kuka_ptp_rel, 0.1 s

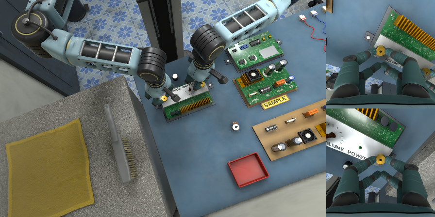R joints 88 29 -99 96 -91 84 -58, 451 -85 54, -7 -5 -100, 59 -81 0, 15, tips 19 -15 131, 19 16 131, -19 6 127, -19 -6 127. L joints 62 28 -70 102 -108 99 14, 429 62 54, -7 -5 -100, 59 -81 0, 15, tips 18 16 131, 19 -16 130, -19 -5 128, -19 7 128. Torso joints 713. Base. Camera 731 -40 660, -35 -7 -93, 19 97 -14

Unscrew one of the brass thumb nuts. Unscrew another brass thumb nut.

R: PTP_REL {A1 -0.02, A2 -0.14, A3 0.03, A4 -0.40, A5 0.10, A6 0.22, A7 -3.37}
R: GRIP(0.0)
L: PTP_REL {A1 0.01, A2 -0.26, A3 -0.04, A4 0.01, A5 -0.67, A6 0.22, A7 3.15}
L: GRIP(0.2)
